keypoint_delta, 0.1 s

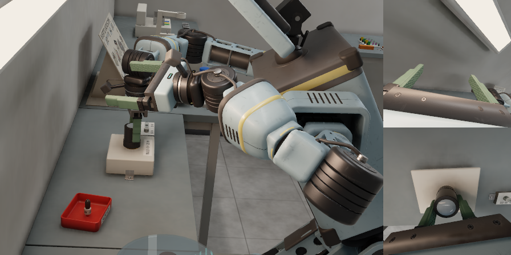R -109 607 1388, 0 100 0, -25 0 97, 46. L -108 343 1043, -92 13 36, 29 -36 89, 110. Camera 698, 3 38 92, 100 -9 0

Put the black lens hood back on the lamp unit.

R499501499488500516513500483 L500500500
